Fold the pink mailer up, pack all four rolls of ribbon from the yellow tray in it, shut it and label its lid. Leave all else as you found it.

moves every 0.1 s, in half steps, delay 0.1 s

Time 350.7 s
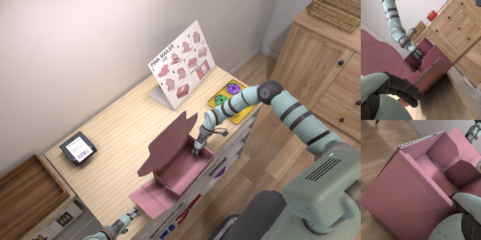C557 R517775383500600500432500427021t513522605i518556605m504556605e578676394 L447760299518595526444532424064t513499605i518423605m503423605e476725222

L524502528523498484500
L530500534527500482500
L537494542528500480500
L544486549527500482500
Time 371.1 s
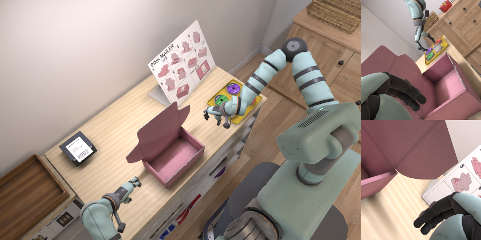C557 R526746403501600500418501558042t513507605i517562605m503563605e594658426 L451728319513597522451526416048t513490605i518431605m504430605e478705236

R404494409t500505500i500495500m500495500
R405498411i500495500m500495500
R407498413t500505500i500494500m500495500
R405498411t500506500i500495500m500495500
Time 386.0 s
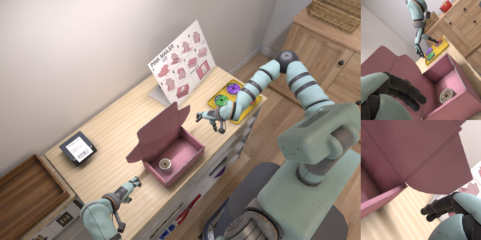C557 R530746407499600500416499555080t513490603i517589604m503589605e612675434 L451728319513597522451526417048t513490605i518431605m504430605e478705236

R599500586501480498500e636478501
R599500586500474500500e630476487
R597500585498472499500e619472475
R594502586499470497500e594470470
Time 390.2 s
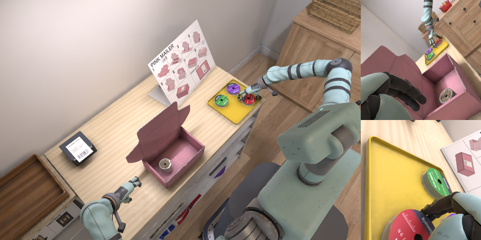C557 R587774461500600500400500500077t513496604i517585605m503586605e655684428 L452728319513597522451526416048t513490605i518431605m504430605e478705236

Rt500506500i500495500m500495500
Rt500501500i500499500m500495500
Rm500495500
Rt500509501i500496501m500498500
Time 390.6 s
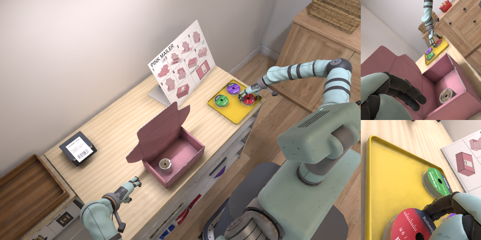C557 R587774461500600500400500500073t513497604i517584605m503582605e655684428 L452728319513597522451526416048t513490605i518431605m504430605e478705236

Rt500518501i500490502m500496501
Rt500525500i500485502m500494500
Rm500492500
hold
Ri499485501
R501494498
R501472498
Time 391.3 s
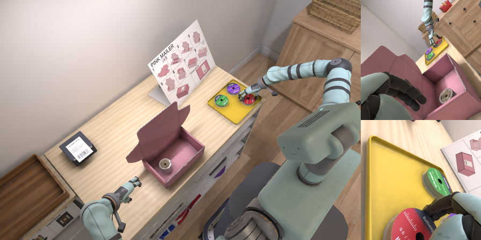C557 R587774461500600500400500500070t513500605i518582605m503582605e655684428 L452728319513597522451526416048t513490605i518431605m504430605e478705236

R501444498
R499416497
R494402491
R474406474
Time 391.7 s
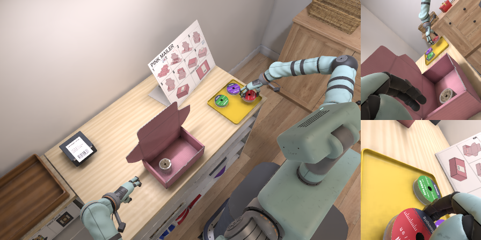C557 R587760460500600501400500500070t513500605i517582605m503582605e659675425 L452728319513597522451526416048t513490605i518431605m504430605e478705236

R452420452
R430450432
R414478420
R408490414
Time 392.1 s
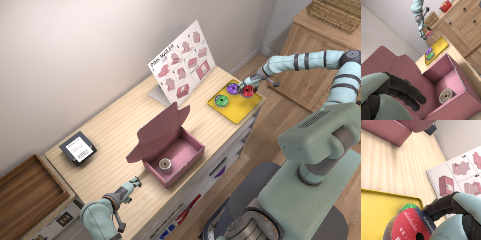C557 R574747449500600501400500500070t513500605i517582605m503582605e657670426 L452728319513597522451526416048t513490605i518431605m504430605e478705236

R408494411
R409494409
R411494410
R409496412
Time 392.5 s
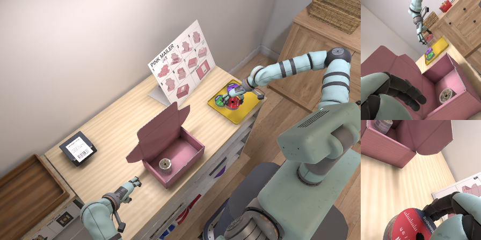C557 R554746429501600501400501500070t513500605i517582605m503582605e642673432 L451728319513597522451526416048t513490605i518431605m504430605e478705236

R408496414e399520520
R408494414
R408494414
R408496414
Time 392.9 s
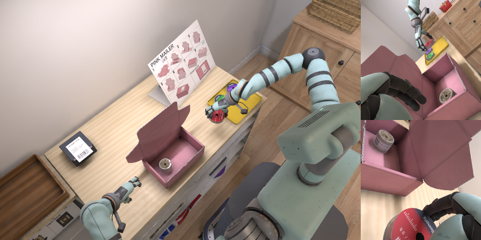C557 R533745410501600500400501500070t513500605i517582605m503582605e618678435 L451728319513597522451526416048t513490605i518431605m504430605e478705236

R407498415
R406496417
R408498418
R410500419e390510449
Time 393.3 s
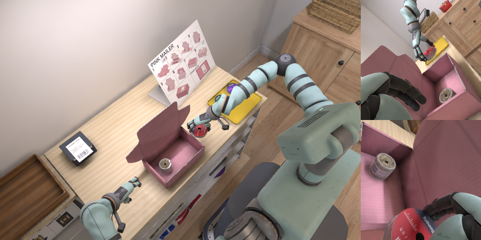C557 R511745391501600500400501500070t513500605i517582605m503582605e591682429 L451728319513597522451526416048t513490605i518431605m504430605e478705236

R412508426
R436534456
R463562488
R485578505
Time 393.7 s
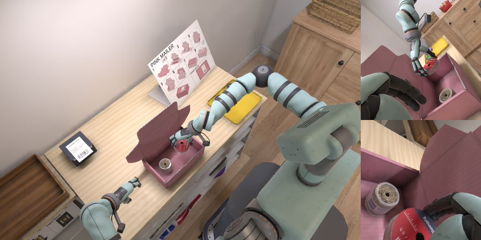C557 R494751378501600501400501500070t513500605i517582605m503582605e576689419 L451728318513597522451526417048t513490605i518431605m504430605e478705236

R497582508
R503578507
R505568503
R503546502
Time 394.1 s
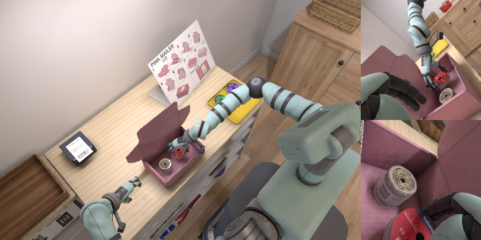C557 R492769379501600500400501500070t513500605i517582605m503582605e575701416 L451728319513597522451526416048t513490605i518431605m504430605e478705236

R504524501
R503508502
R503500502
hold
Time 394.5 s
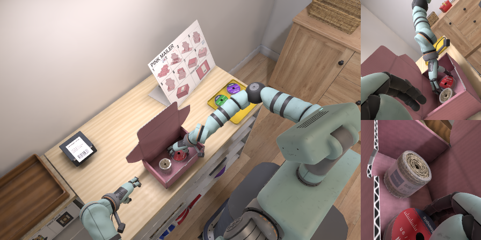C557 R492774379500600500400500500070t513500605i517582605m503582605e575704415 L451728319513597522451526416048t513490605i518431605m504430605e478705236

hold
hold
hold
R504498501
L504496501
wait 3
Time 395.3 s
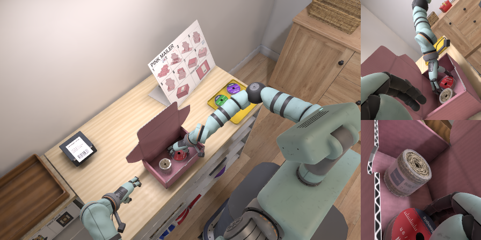C557 R492774379500600500400500500070t513500605i517582605m503582605e575704415 L451728319513597522451526416048t513490605i518431605m504430605e478705236

Rt501511500i499493501m501496500
R503494499t500499500i500499500m500499500
Ri500501500m500501500
Rt500499500i500502500m500502500
Rt500499500i500503500m500503500
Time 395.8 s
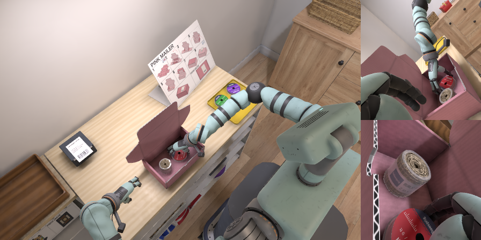C557 R492774379500600500400500500074t513497604i517584605m503583605e575703415 L451728319513597522451526416048t513490605i518431605m504430605e478705236

R504492501t500498500i500503500m500503500
R504470501t500492499i500504499m500506500
R504446498t500493499e497460508
R505422496
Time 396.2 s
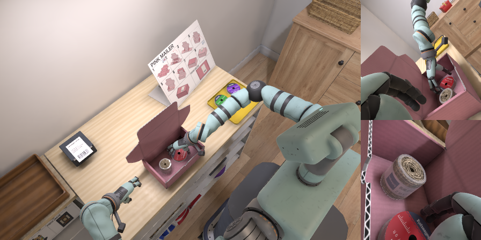C557 R493768379500600500400500500080t513491604i517587605m503589605e576699417 L451728319513597522451526417048t513490605i518431605m504430605e478705236

R510406499
R531410515m501500500
R552424537
R577454558
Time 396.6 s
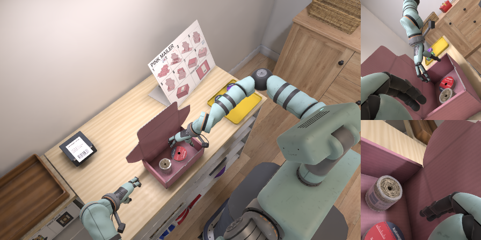C557 R499749382500600501400500500080t513489603i517586605m503590605e582686423 L451728319513597522451526417048t513490605i518431605m504430605e478705236

R595482574
R600494580e605480545
R600498580e607476534
R597498582501496498500
